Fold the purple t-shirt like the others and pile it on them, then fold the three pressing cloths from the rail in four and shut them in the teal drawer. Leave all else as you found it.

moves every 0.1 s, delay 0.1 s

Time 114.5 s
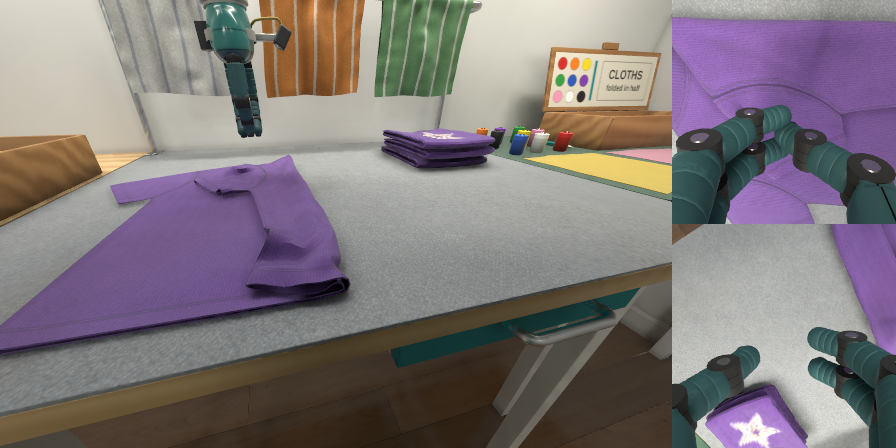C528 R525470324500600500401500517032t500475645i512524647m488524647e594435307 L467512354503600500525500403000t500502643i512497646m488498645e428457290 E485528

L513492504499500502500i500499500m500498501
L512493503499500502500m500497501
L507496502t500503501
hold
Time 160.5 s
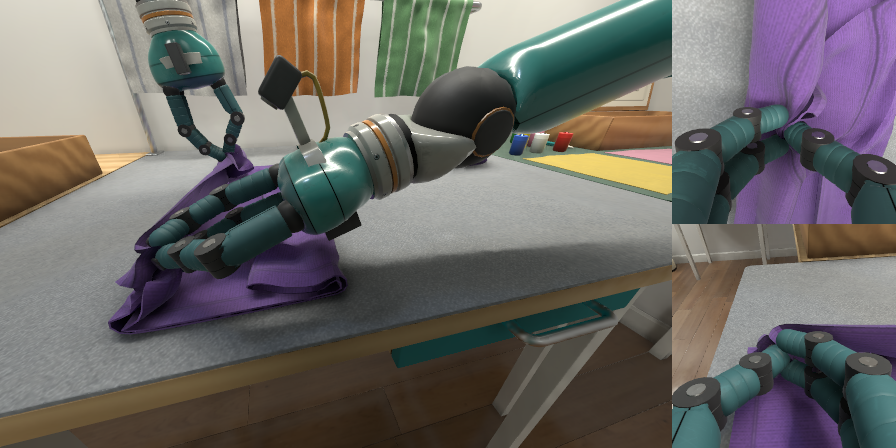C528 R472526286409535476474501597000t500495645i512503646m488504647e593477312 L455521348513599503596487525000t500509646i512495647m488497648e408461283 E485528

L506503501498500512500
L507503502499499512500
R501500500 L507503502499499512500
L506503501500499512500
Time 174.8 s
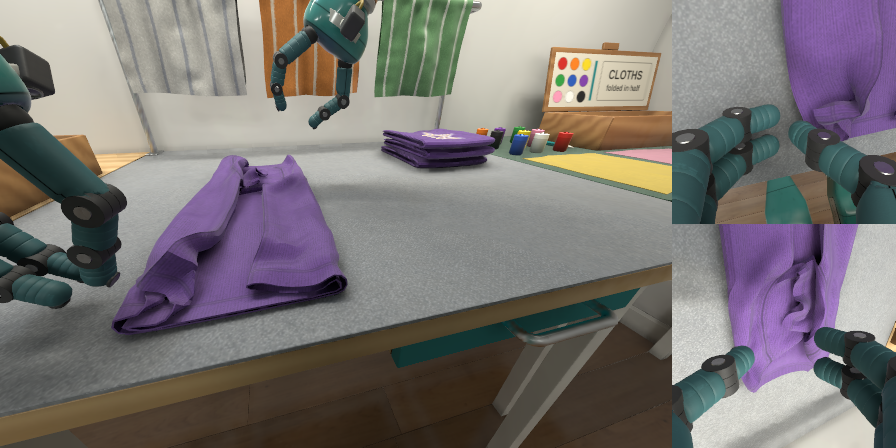C528 R487505353448585502419451469040t500471646i512528647m488528646e583466317 L457527280519598505598480509005t500512646i512489646m488490646e376459254 E485528

hold
L504501499
L509503498
L512503498
L513502499
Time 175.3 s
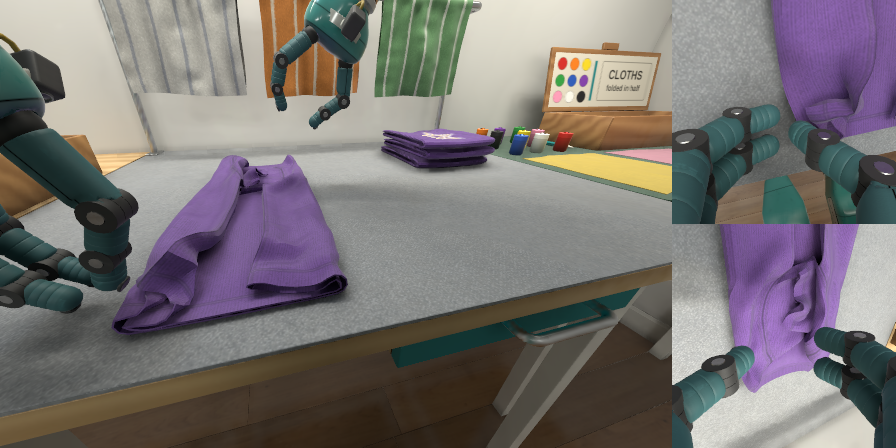C528 R487505353448585502419451469040t500471646i512528647m488528646e583466317 L460528280519598505598480509005t500512646i512489646m488490646e378461257 E485528

L514502501
L516501503e511501516
L517500504
R500500500 L518500504
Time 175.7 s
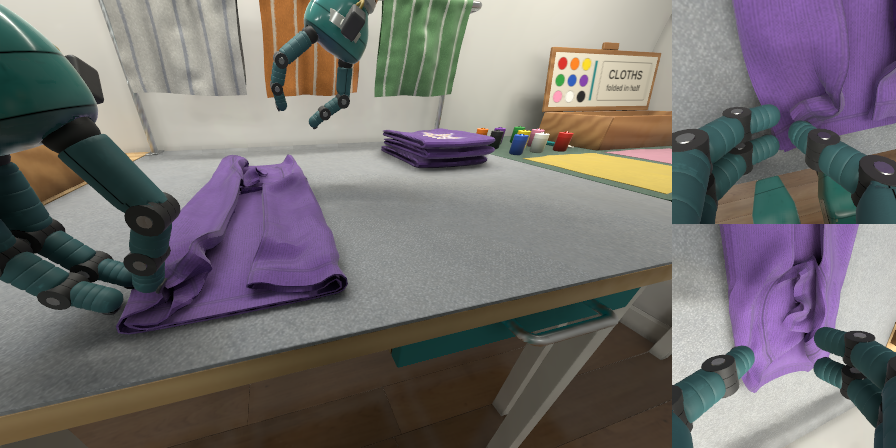C528 R487505353448585502419451469040t500471646i512528647m488528646e583466317 L467528281519598505598480509005t500512646i512489646m488490646e383462264 E485528

L518501504
L517501504
L516500504
L515500503
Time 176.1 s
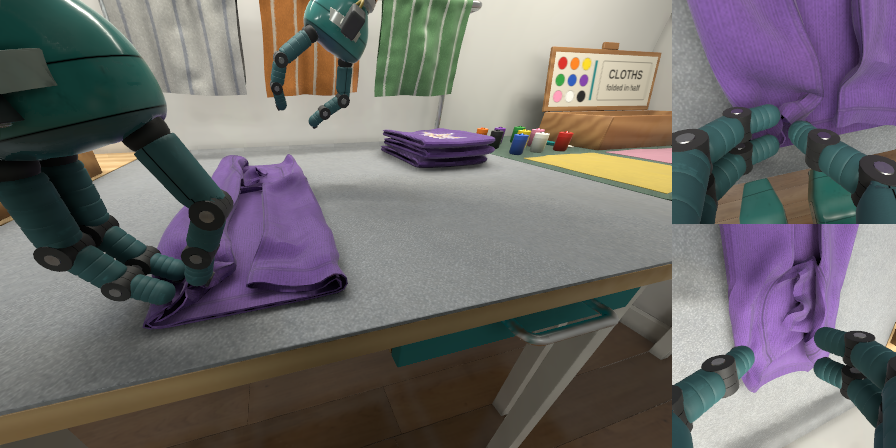C528 R487505353448585502419451469040t500471646i512528647m488528646e583466317 L475529282519598505598480509005t500512646i512489646m488489646e389464271 E485528

L513500503
L511500503
L506500502
L502500501500500499500
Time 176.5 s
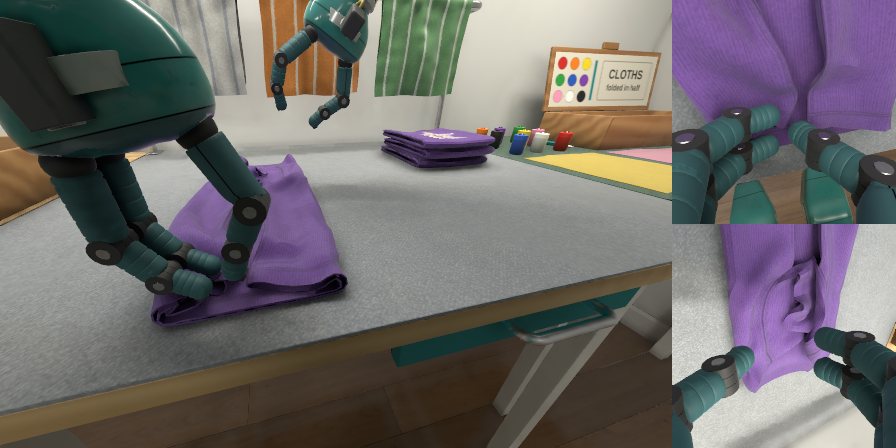C528 R487505353448585502419451469040t500471646i512528647m488528646e583466317 L479529284519598505598480509005t500512646i512489646m488489646e394464274 E485528

hold
hold
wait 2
L499500500
hold
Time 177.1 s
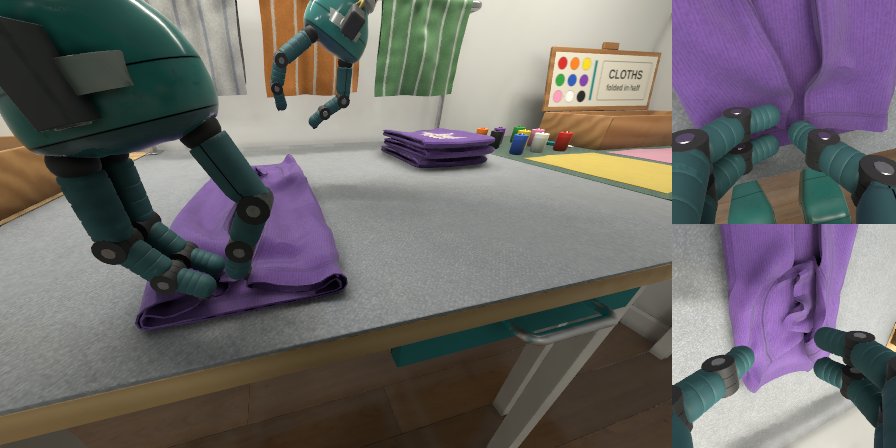C528 R487505353448585502419451469040t500471646i512528647m488528646e583466317 L479529284520598505597480509005t500512646i512489646m488489646e393465274 E485528

hold
hold
L503488502
L506476504e506482504
L503469505499498501500
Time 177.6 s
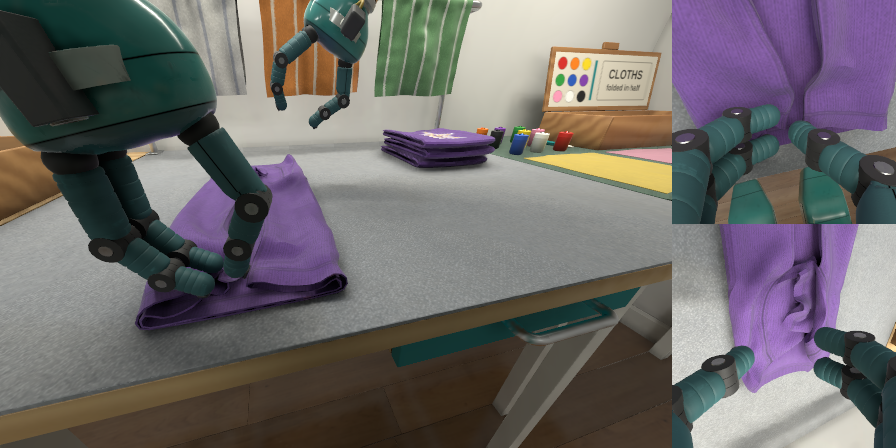C528 R487505353448585502419451469040t500471646i512528647m488528646e583466317 L480525284520598505597479509005t500512646i512489646m488489646e394461275 E485528

L495467505499495501500
L485465506499494501500
L477464507498494501500
L469467508498493501500
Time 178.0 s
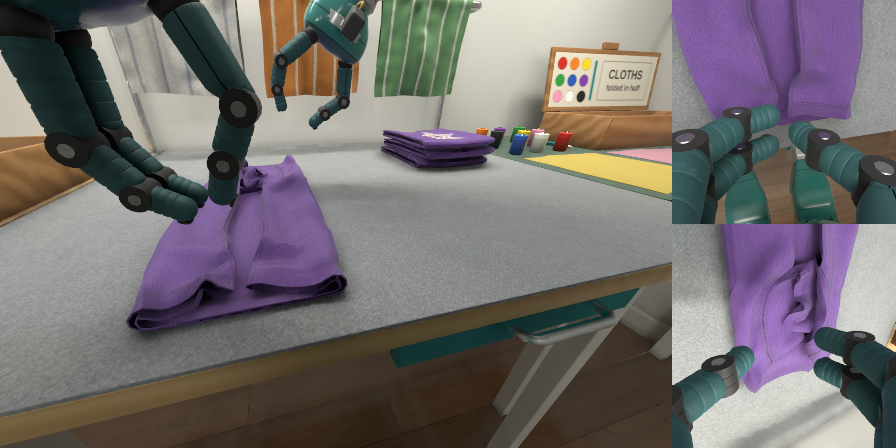C528 R487505353448585502419451469040t500471646i512528647m488528646e583466317 L476511287518598505597481516005t500512646i512489646m488489646e391452271 E485528

L463472507498494501500
L461477506499495501500
L464483505499496500500e479489470
L477491502e489492481
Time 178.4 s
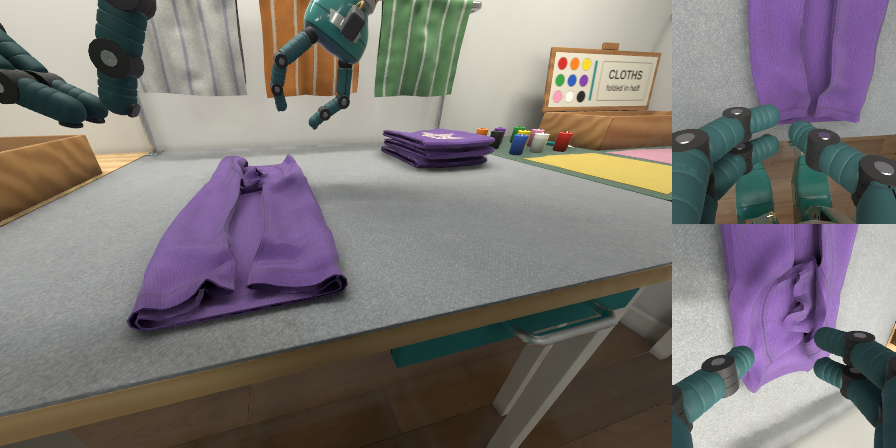C528 R487505353448585502419451469040t500471646i512528647m488528646e583466317 L460499290517598505595482525005t500512646i512489646m488489646e380446258 E485528

Le496499494
hold
hold
L500500500
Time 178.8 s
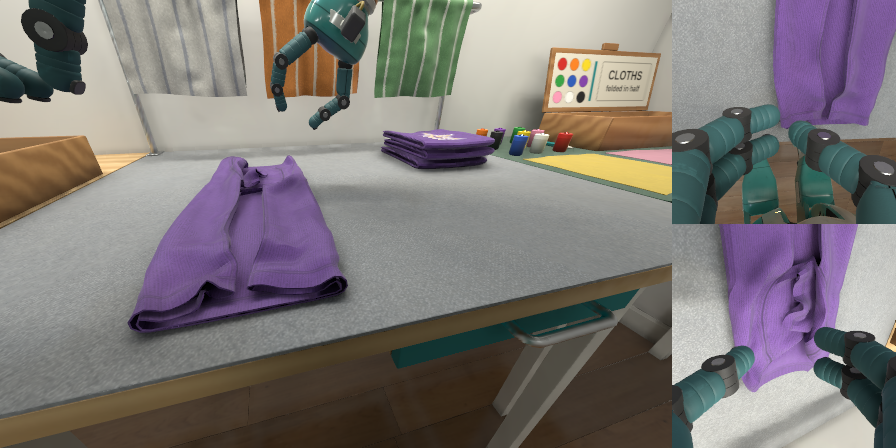C528 R487506352448585502419451469040t500471646i512528647m488528646e583467317 L457498290517598505595482526005t500512646i512489646m488489646e379447256 E485528

hold
R499500500499502499500t500503499i500498500m500499500
R497500500497506498500t500508498i500494499m500494499
R495500500496509498500t500503500i500498500m500498500
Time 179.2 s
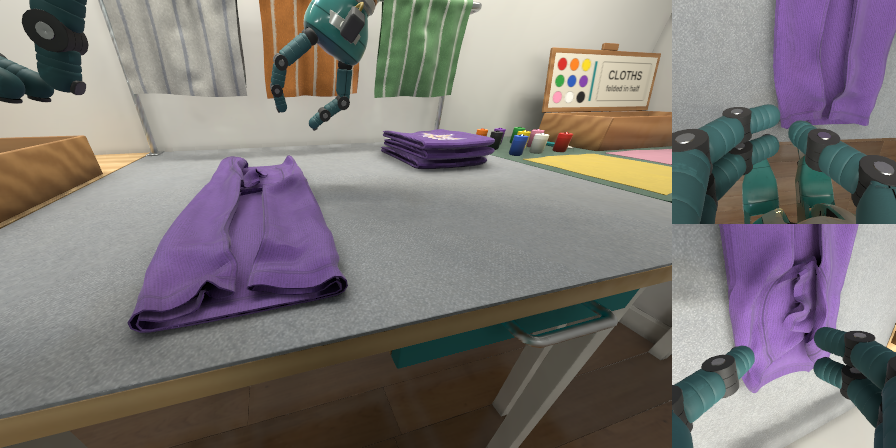C528 R486506352449586502417451472038t500472645i512528646m488528646e582466318 L457498290517598505595482526005t500512646i512489646m488489646e379446256 E485528

R495500500496510498500t500509498i500493499m500493499
R495500500496510498500t500497501i500501501m500501501
R495501500496511497500
R495502500496512497500
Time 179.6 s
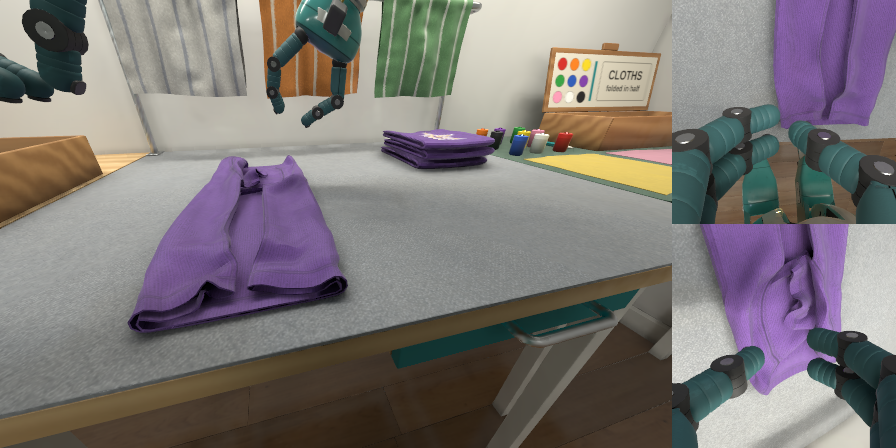C528 R484506352452588504413453488029t500477644i512523646m488524646e579465319 L457498290517598505595482526005t500512646i512489646m488489646e379446256 E485528

R494502500495512497500i500502500
R493501500495513497500m500501500
R493502500495514496500
R493504500494515496500
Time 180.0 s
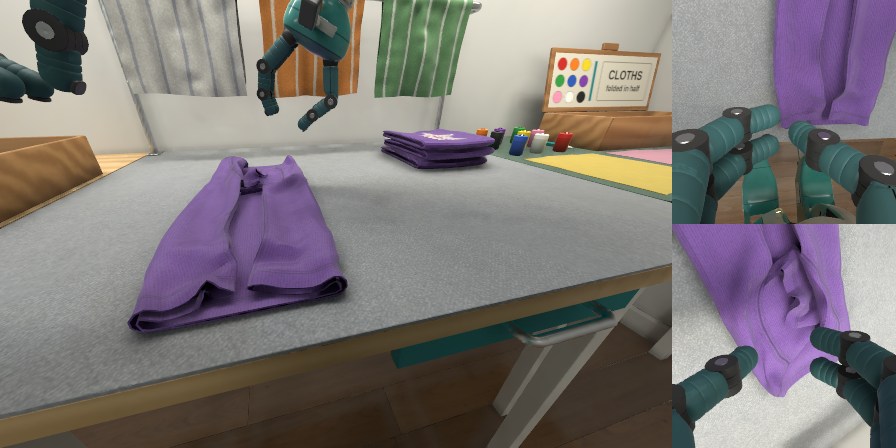C528 R482507353457590506410457508035t500473645i512526647m488526647e574464320 L457498290517598505595482526005t500512646i512489646m488489646e379446256 E485528

R492504500494515496500
R493504500494516496500
R492505499494517496500
R492506500493517496500
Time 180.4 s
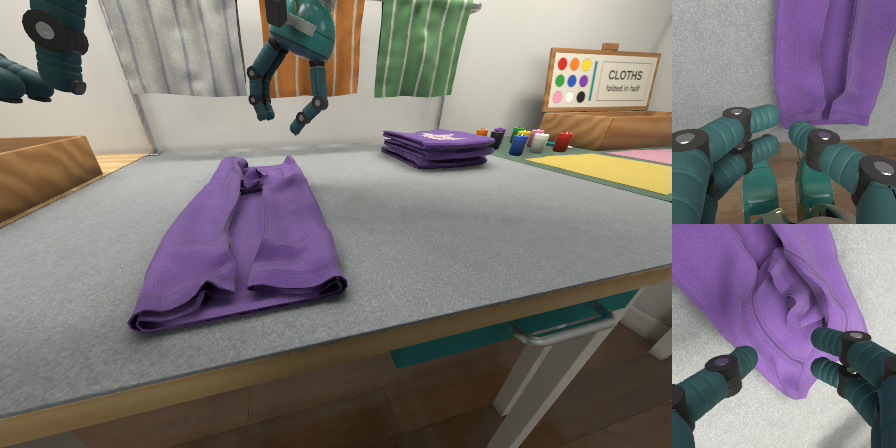C528 R479509352464593507413464533035t500473645i512526647m488526647e568463321 L457498290517598505595482526005t500512646i512489646m488489646e379446256 E485528

R492507500493517496500
R491507500493517495500
R491507499494517495500
R492508499494517496500e483497501
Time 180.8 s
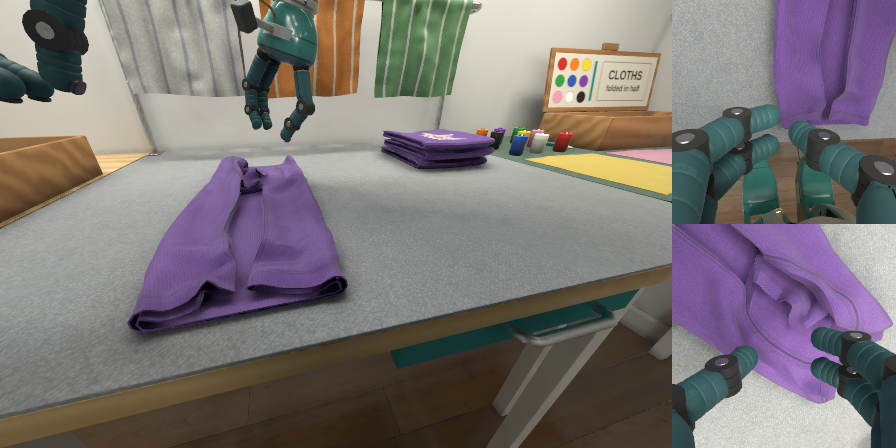C528 R475512352472596505423475558035t500473645i512526647m488526647e559463322 L457498290517598505595482526005t500512646i512489646m488489646e379446256 E485528

R493509500494516496500
R492508500494515496500
R492507500494515496500
R493508499495515497500
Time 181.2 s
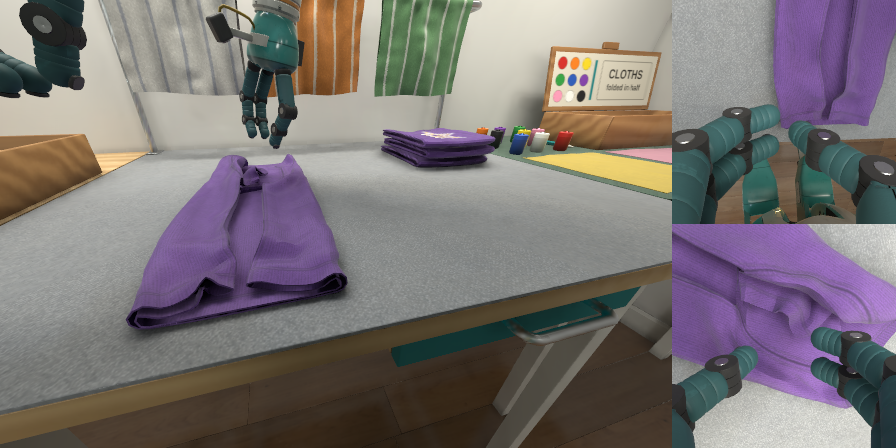C528 R472515352479598501438486577035t500473645i512526647m488526647e552462322 L456497290517598505595482526005t500512646i512489646m488489646e379446256 E485528

R494508499495514497500
R494510500496513497500
R494512500497512496500
R495514500498511496500
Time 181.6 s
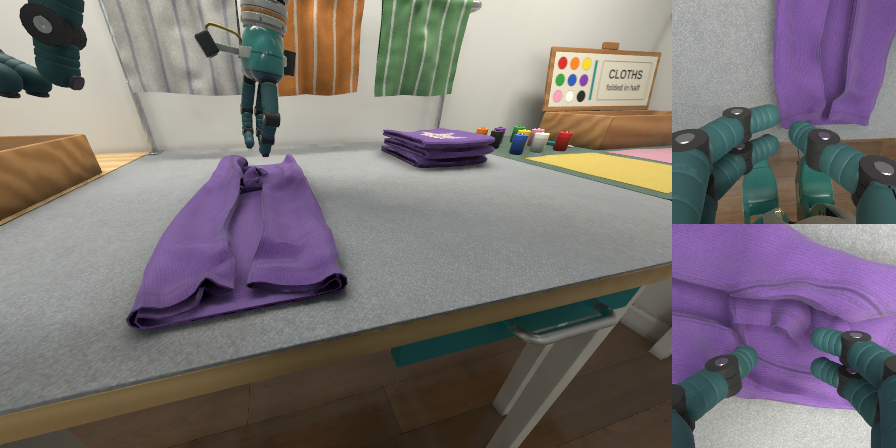C528 R469519352484599498455494589035t500473645i512526647m488526647e545464321 L456497290517598505595482526005t500512646i512489646m488489646e379446256 E485528

R495515500498510497500
R495516499498510497500
R495517499498510497500
R497513500499508497500
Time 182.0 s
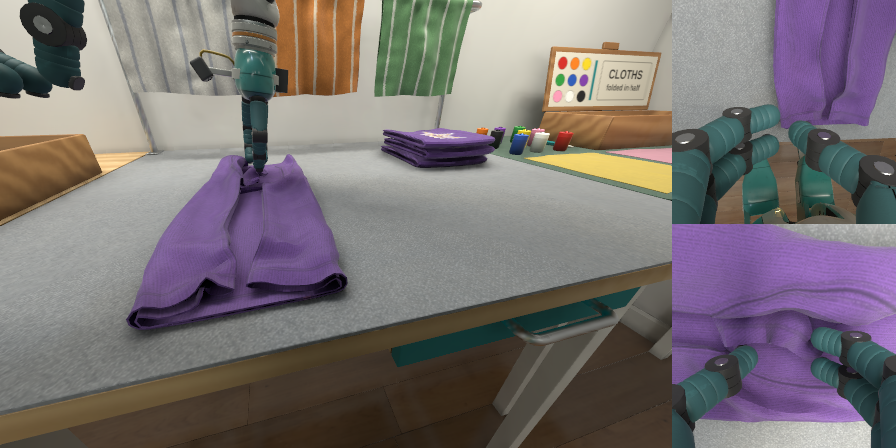C528 R467526352489599497469500595035t500473645i512526647m488526647e540467320 L456497290517598505595482526005t500512646i512489646m488489646e379446256 E485528

hold
R500501500
hold
hold
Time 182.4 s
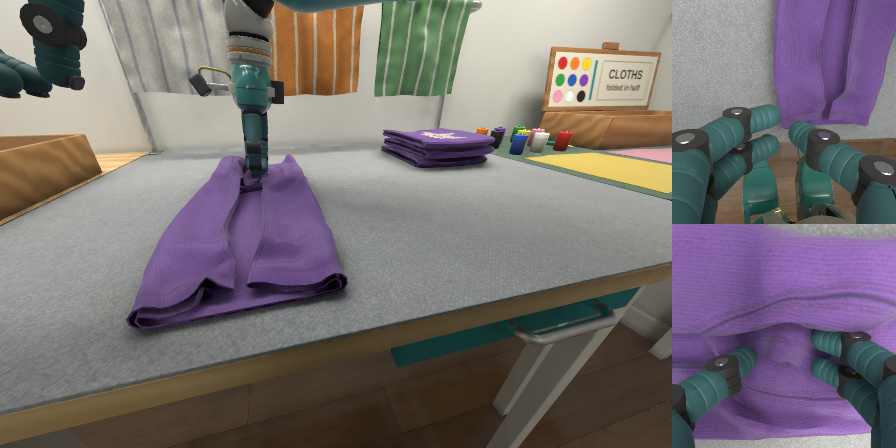C528 R466528352490599497474501597035t500473645i512526647m488526647e539468320 L457497290517598505595482526005t500512646i512489646m488489646e379446256 E485528

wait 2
R500501500t500505500i500495500m500495500
R500502500
R500502500i500495500m500495500
Rt500505500i500495500m500495500
Rt500505500i500495500m500495500
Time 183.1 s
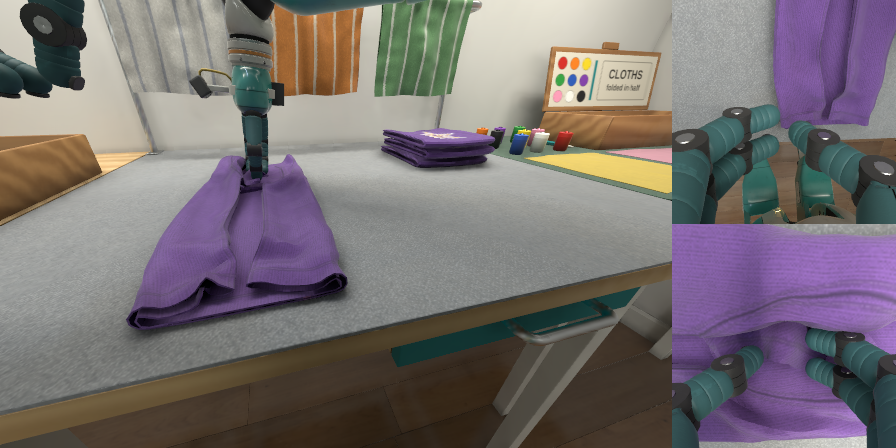C528 R467529352490599497474501597026t500478645i512521647m488521647e539468319 L456497290517598505595482526005t500512646i512489646m488489646e379446256 E485528

Ri500495500m500495500
Rt500505500i500495500m500494500
Rt500505500i500495500m500494500
Ri500495500m500494500
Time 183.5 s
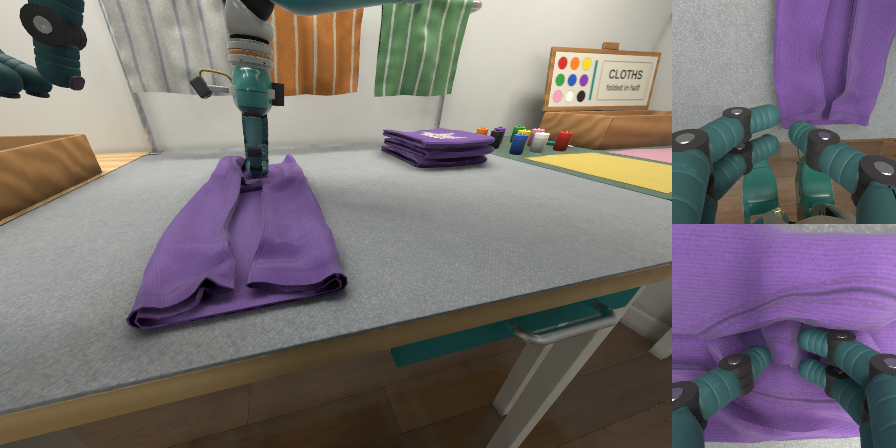C528 R466529352490599497474501597015t500484645i512516647m488516647e539468319 L456497290517598505595482526005t500512646i512489646m488489646e379446256 E485528

Rt500505500i500494500m500494500
Rt500505500i500494500m500494500
Rt500505500i500494500m500494500
Rt500505500i500494499m500494499
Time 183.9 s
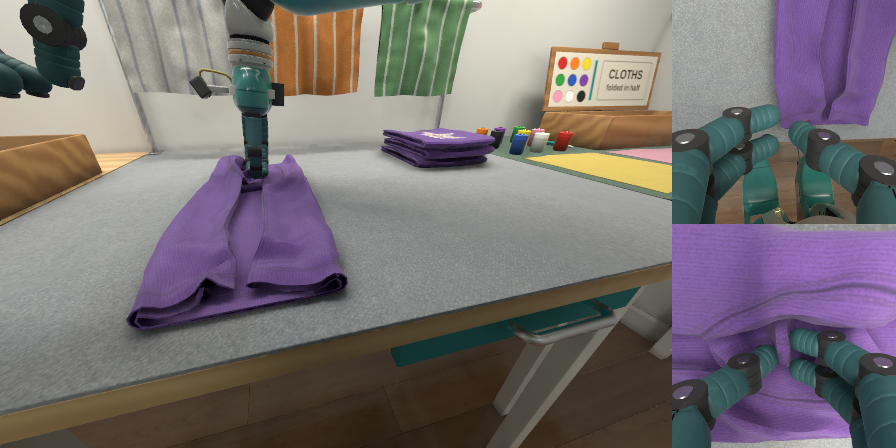C528 R466529352490599497474501597003t500489645i512510647m488509647e539468319 L456497290517598505595482526005t500512646i512489646m488489646e379446256 E485528

Rt500505500i500494499m500494499
Rt500506499i500493499m500493499
Rt500502499
Ri500492499m500493499
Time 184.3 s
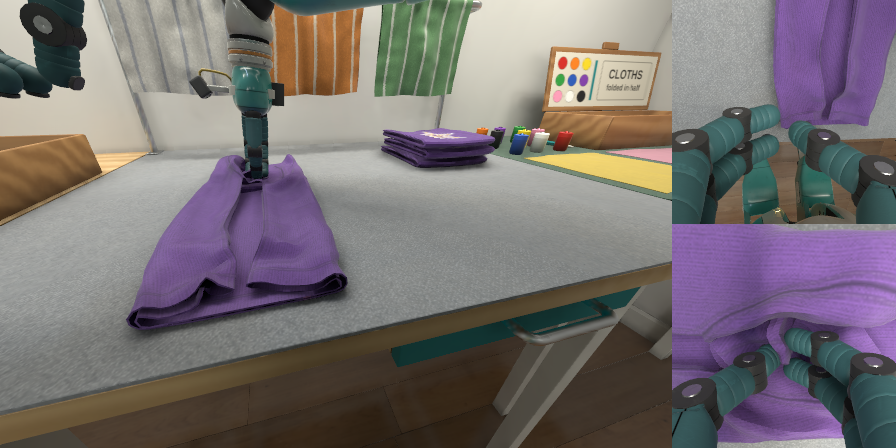C528 R466529352490599497474501597000t500490647i512508648m488506648e539468319 L456497290517598505595482526005t500512646i512489646m488489646e379446256 E485528

R500500500500500501500t500507497i500494497m500495497
R502498501499500502500t500513495i500491496m500492496
R505495501499500503500t500519492i500488494m500489494
R509494502499500504500i500488494m500488494
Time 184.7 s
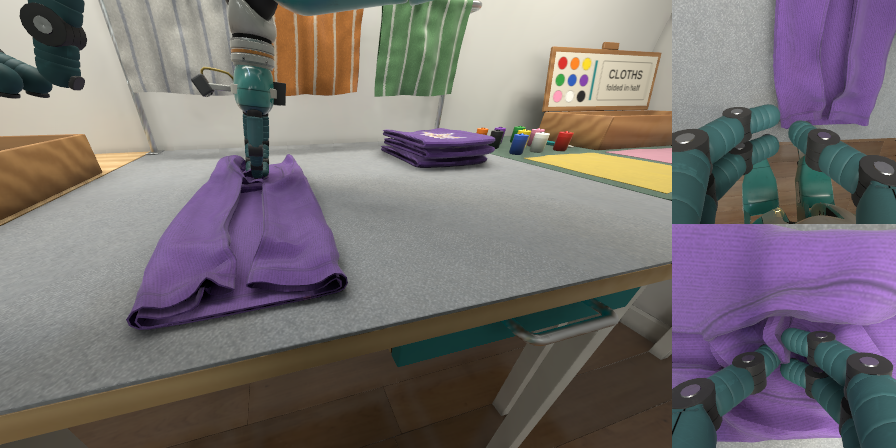C528 R467528352488599496474501597000t500492646i512506648m488503647e541468320 L456497290517598505595482526005t500512646i512489646m488489646e379446256 E485528

R512496503499500505500m500490495e521498503
R514498504499500504500
R516499504499500503500
R516500504499500502500
